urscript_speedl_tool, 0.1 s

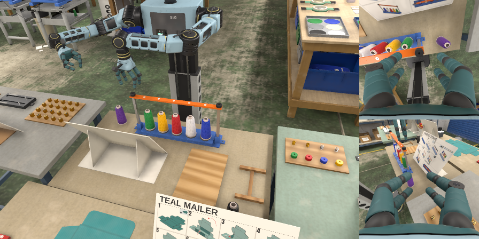R -622 626 1276, 64 40 -65, -71 0 -70, 28, tips 18 -22 131, 19 22 131, -19 22 131, -19 -22 131. L -293 647 1090, 0 100 0, -88 0 48, 67, tips 19 42 131, 19 -41 132, -19 -41 131, -19 41 131. Base. Camera 968, -4 64 77, 100 7 0

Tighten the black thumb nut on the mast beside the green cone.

speedl(in_tool([0.000, 0.000, 0.000, 0.00, 0.00, 0.00]), a=5) # right
rq_move(192) # right
set_thumb([0.000, 0.000, 0.000]) # right
set_index([0.000, 0.000, 0.000]) # right
set_middle([0.000, 0.000, 0.000]) # right
set_ring([0.000, 0.000, 0.000]) # right
speedl(in_tool([0.005, -0.003, -0.004, 0.00, 0.00, 0.00]), a=5) # left
rq_move(96) # left
set_thumb([0.000, 0.000, 0.000]) # left
set_index([0.000, 0.000, 0.000]) # left
set_middle([0.000, 0.000, 0.000]) # left
set_ring([0.000, 0.000, 0.000]) # left
set_base([0.000, 0.000, 0.00])
